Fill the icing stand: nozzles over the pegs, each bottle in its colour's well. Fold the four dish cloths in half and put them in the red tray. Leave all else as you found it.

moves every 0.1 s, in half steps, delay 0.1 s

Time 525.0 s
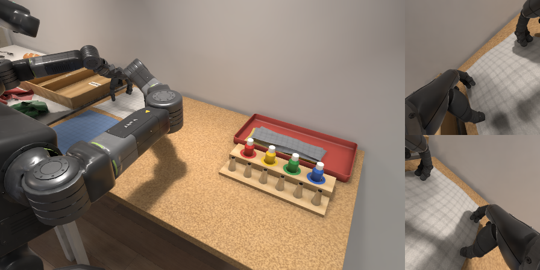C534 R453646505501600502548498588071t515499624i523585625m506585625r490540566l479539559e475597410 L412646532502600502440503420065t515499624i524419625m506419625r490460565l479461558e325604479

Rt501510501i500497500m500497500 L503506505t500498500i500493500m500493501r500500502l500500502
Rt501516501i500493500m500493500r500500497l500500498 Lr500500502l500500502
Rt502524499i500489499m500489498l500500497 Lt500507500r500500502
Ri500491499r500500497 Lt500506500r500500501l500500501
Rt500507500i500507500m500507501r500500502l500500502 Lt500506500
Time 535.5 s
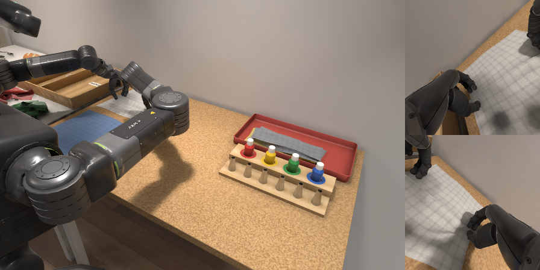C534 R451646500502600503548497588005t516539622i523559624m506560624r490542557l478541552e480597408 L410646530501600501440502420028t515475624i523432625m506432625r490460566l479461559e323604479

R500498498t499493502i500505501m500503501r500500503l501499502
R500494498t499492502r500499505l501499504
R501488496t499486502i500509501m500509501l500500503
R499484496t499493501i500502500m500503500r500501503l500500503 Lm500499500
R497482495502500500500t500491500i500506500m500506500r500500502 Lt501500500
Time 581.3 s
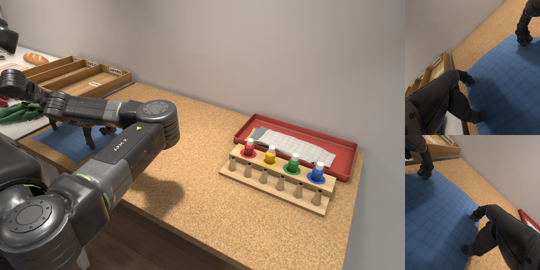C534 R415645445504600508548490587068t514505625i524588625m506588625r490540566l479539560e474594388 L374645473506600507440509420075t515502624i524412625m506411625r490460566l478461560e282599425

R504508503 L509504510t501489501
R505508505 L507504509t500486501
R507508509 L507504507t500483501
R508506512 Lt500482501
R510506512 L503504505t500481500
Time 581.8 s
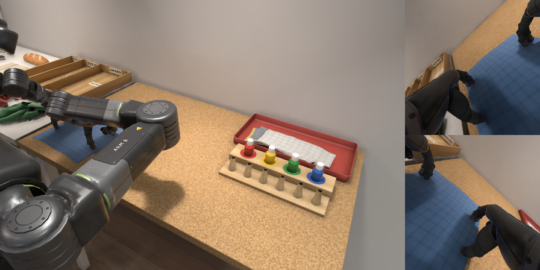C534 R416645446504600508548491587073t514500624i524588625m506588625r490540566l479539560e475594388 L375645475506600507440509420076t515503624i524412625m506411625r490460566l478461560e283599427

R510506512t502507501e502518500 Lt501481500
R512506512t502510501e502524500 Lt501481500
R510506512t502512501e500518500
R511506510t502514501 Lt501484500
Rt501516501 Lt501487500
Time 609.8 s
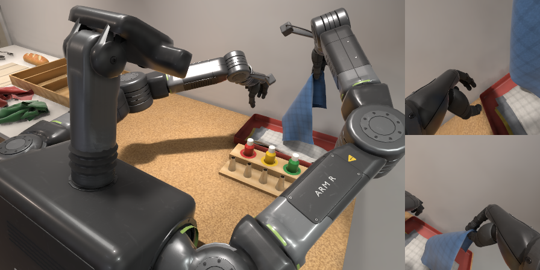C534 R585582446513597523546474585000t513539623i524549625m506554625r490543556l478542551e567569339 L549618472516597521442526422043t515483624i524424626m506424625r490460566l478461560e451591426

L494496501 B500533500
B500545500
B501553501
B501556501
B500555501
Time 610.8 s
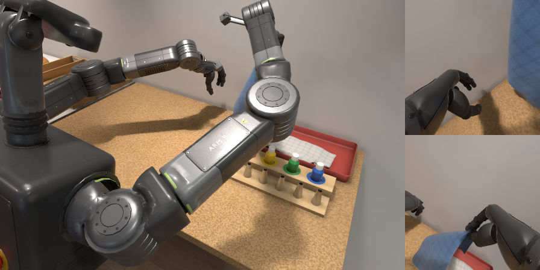C534 R549581469513597523546474585000t513539623i524549625m506554625r490543556l478542551e532569362 L513617495516597521443526422043t515483624i524424626m506424625r490460566l478461560e416591449

hold
hold
hold
hold
hold
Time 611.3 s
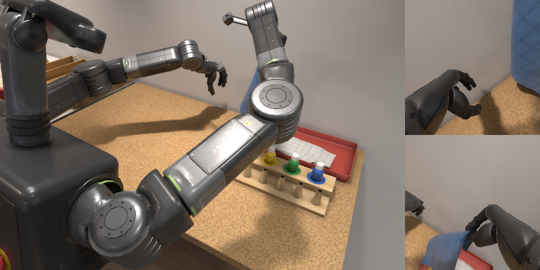C534 R550582469512597523546474585000t513539623i524549625m506554625r490543556l478542551e532569362 L515617494516597521443526422043t515483624i524424626m506424625r490460566l478461560e416591449

hold
hold
hold
hold
R494496501 L488496500t500504500i500496500m500496500
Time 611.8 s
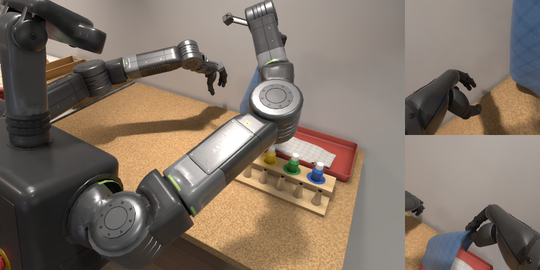C534 R550582469512597523546474585000t513539623i524549625m506554625r490543556l478542551e532569362 L515617494516597521443526422043t515483624i524424626m506424625r490460566l478461560e416591449

R491496503500502500500 L478494498500502500500t500508500i500492500m500492500
R487494504500504498500 L467492501500504500500
R485494506502506498500 L461492502500506500500
R483494507502506498500 L455492503500508500500
R485496508502508498500 L449490502500510500500i500499500m500499500
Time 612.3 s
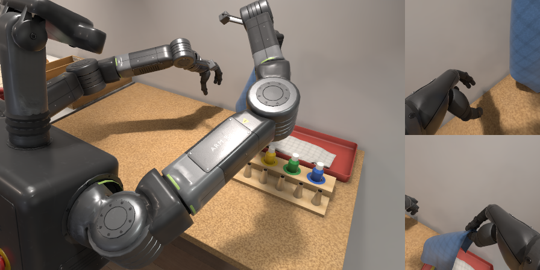C534 R548581470513596523549473583000t513539623i524549625m506554625r490543556l478542551e531568363 L508616494516597521440526424059t515490624i524416626m506416625r490460566l478461560e410592452

R482494509502508498500 L439488502500510500500
R480494511502510498500 L433488503498512500500
R478496511502510498500 L428486504498514500500e426502518
R476498512503512496500 L426486504500514500500e425500514
R476498512503512496500 L426484504500514500500
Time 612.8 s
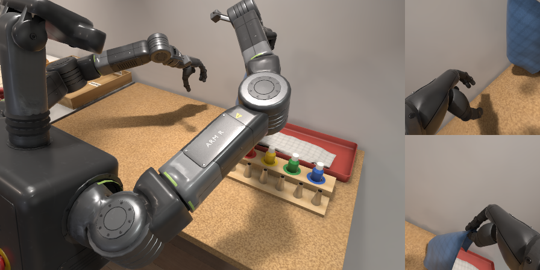C534 R544581473517596524555471578000t513539623i524549625m506554625r490543556l478542551e528567366 L492614496519596519433526431060t515491624i524416626m506416625r490460566l478461560e392593457

R475498514503512496500 L427486502498514500500
R478502513502512498500 L424486504500514502500
R480502513502512498500 L426486504500514502500
R482500509502510498500 L429486502500512500500
R483500507502510498500 L433486501498512500500
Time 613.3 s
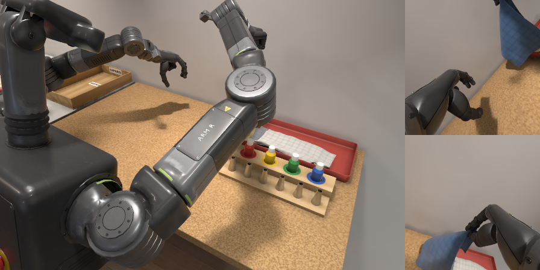C534 R538581477521595523563468571000t513539623i524549625m506554625r490543556l478542551e523566371 L473611497520597516425526440060t515491624i524416626m506416625r490460566l478461560e373594459

R485500506502510498500 L439488502498512500500
R487502506502508498500 L447488503500510500500
R489502504502508498500 L453490502500508502500e459496491
R491502505502506498500 L462490500500506502500
R493500503502504498500 L470492499500504500500
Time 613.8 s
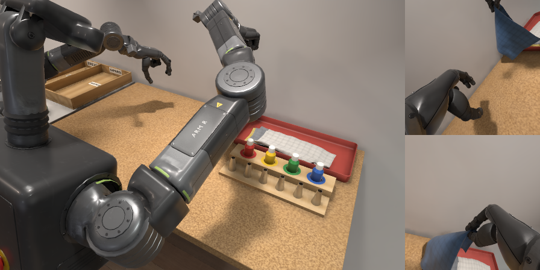C534 R535582479525594523567466566000t513539623i524549625m506554625r490543556l478542551e519565375 L459608498522597514419526447060t515491624i524416626m506416625r490460566l478461560e359595457

R496500501 L478494498500504500500
R496498497500502500500 L488496498
R499498496 L496496497
hold
hold
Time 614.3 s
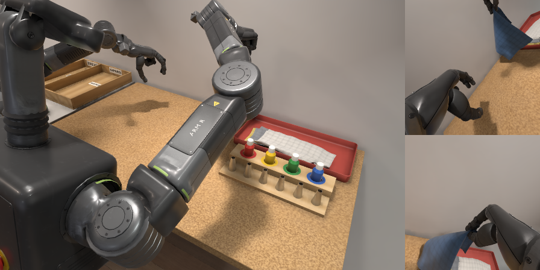C534 R534582480526594523568465564000t513539623i524549625m506554625r490543556l478542551e517565376 L455608498522597514418526449060t515491624i524416626m506416625r490460566l478461560e354595456

hold
hold
R503498494 L503496496
hold
R503498496
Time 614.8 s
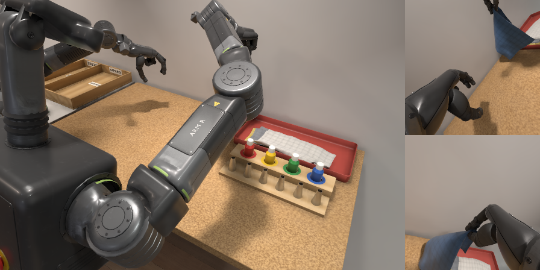C534 R534582480526594523568465564000t513539623i524549625m506554625r490543556l478542551e517565376 L455608498522597514418526449060t515491624i524416626m506416625r490460566l478461560e355595456

hold
hold
hold
hold
hold
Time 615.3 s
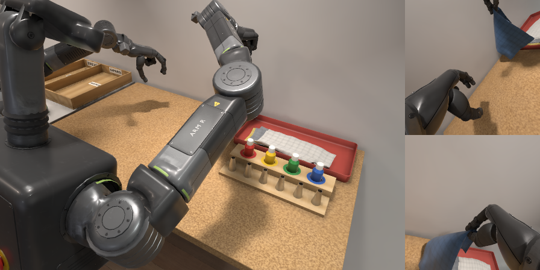C534 R534582480525594523568465564000t513539623i524549625m506554625r490543556l478542551e517566376 L455608498522597514418526449060t515491624i524416626m506416625r490460566l478461560e355595456

hold
hold
hold
hold
R503502494
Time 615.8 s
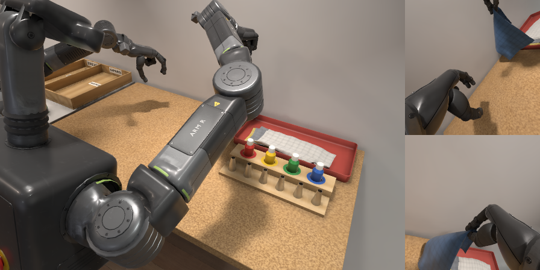C534 R534582480525594523568465564000t513539623i524549625m506554625r490543556l478542551e517566376 L455608498522597514418526449060t515491624i524416626m506416625r490460566l478461560e355595456

R507506493
R510508491
R512510492
R513512492
R514514490500498500500
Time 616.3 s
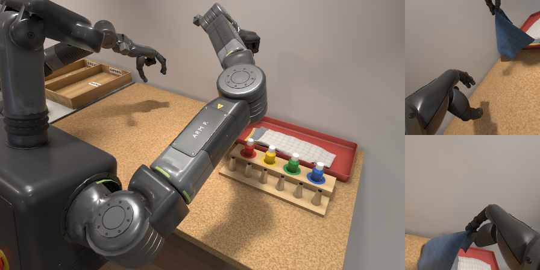C534 R536584479525594523568465564000t513539623i524549625m506554625r490543556l478542551e519566375 L455608498522597514418526448060t515491624i524416626m506416625r490460566l478461560e355595456

R516514488
R520514487e513502492
R522514487
R525512484500498500500
R529512483
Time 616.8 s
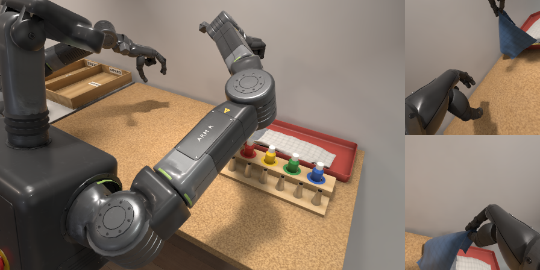C534 R541589477525594524568465565000t513539623i524549625m506554625r490543556l478542551e523568372 L455608498522597514418526449060t515491624i524416626m506416625r490460566l478461560e355595456

R532510481
R532510481
R530508481500498500500
R532508481
R532506481
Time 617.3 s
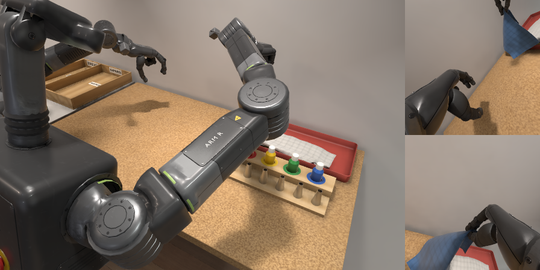C534 R549592473525594524567466566000t513539623i524549625m506554625r490543556l478542551e529570367 L455608498522597514418526449060t515491624i524416626m506416625r490460566l478461560e355595456

R532508481502498502500
R532506479
R532506479500498500500
R530506481
R530508479500498500500e515506482
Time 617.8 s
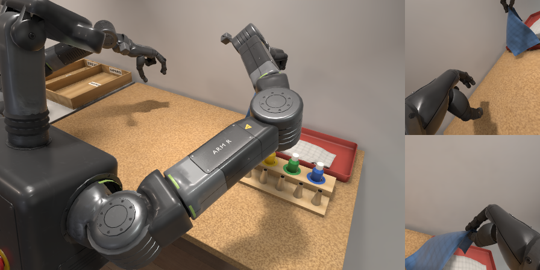C534 R557594469524594524566466567000t513539623i524549625m506554625r490543556l478542551e534573362 L455608498522597514418526449060t515491624i524416626m506416625r490460566l478461560e355595456

R528510476e515504480
R528508476500498500500
R526506476
R529508474
R527508474500498500500
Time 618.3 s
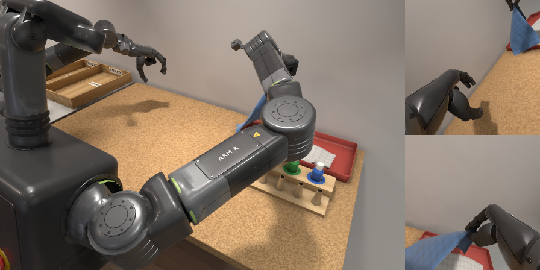C534 R563597464524594525565466568000t513539623i524549625m506554625r490543556l478542551e538574356 L455607498522597514418526449060t515491624i524416626m506416625r490460566l478461560e355595456

R526508476
R526508476 L500498498
R524506478
R522504477
R517504481500498500500
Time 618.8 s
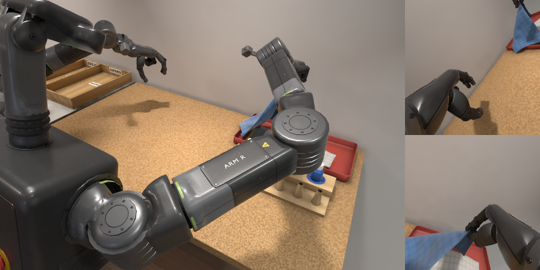C534 R571600458524594525564466568000t513539623i524549625m506554625r490543556l478542551e542577350 L455608498522597514418526449060t515491624i524416626m506416625r490460566l478461560e355595456

R517506481
R515504484e504500487
R515504484
R512502488
R510504489
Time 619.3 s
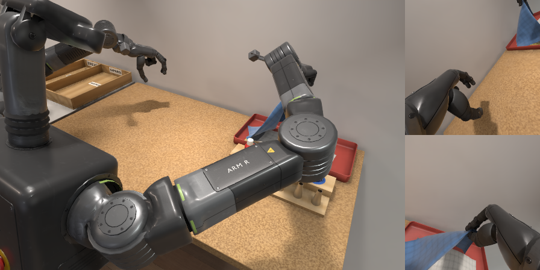C534 R575601454523594525564466569000t513539623i524549625m506554625r490543556l478542551e544577346 L455607498522597514418526449060t515491624i524416626m506416625r490460566l478461560e355595456

R505500493
hold
hold
hold
hold
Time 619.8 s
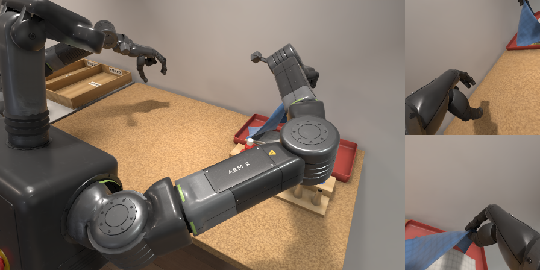C534 R576602453523594525564466569000t513539623i524549625m506554625r490543556l478542551e545578345 L455608498522597514418526449060t515491624i524416626m506416625r490460566l478461560e355595456

hold
hold
R498498500
hold
hold
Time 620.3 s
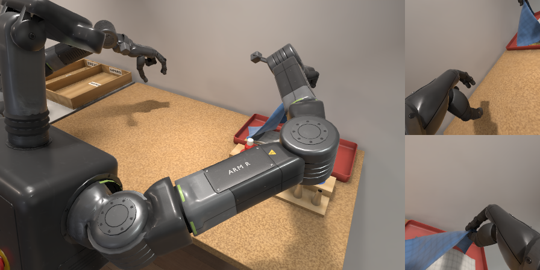C534 R576602453523594525564466569000t513539623i524549625m506554625r490543556l478542551e545578345 L455608498522597514418526449060t515491624i524416626m506416625r490460566l478461560e355595456

hold
R505500495
R509502493500498500500
R513506492
R516506490502496500500
R520508489
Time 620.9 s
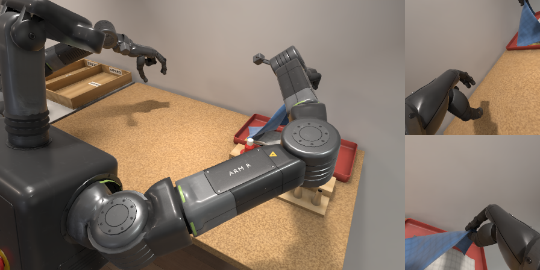C534 R578603452523594525563466570000t513539623i524549625m506554625r490543556l478542551e545579345 L455608498522597514418526449060t515491624i524416626m506416625r490460566l478461560e355595456

R524510488500496500500
R526512488500494500500
R527514486500494500500
R527516486500494500500
R529516486500494500500
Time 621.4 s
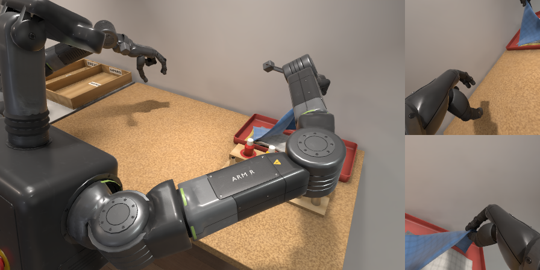C534 R585607449522594526560466573000t513539623i524549625m506554625r490543556l478542551e547582342 L455608498522597514418526449060t515491624i524416626m506416625r490460566l478461560e355595456

R529518486502494500500
R525520486502494498500
R525522486500494498500
R523524486500494500500
R520524487500494500500e503510494
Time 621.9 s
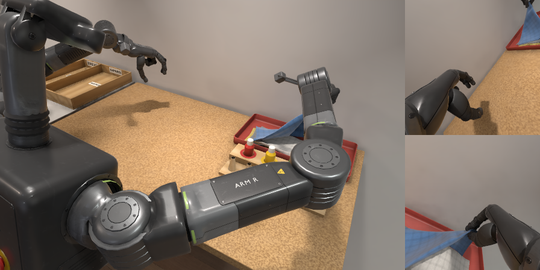C534 R592613446521594527556466576000t513539623i524549625m506554625r490543556l478542551e549586339 L455608498522597514418526449060t515491624i524416626m506416625r490460566l478461560e355595456

R518524487500494500500
R516522488500494500500
R514522488
R514518490500496500500
R512516492
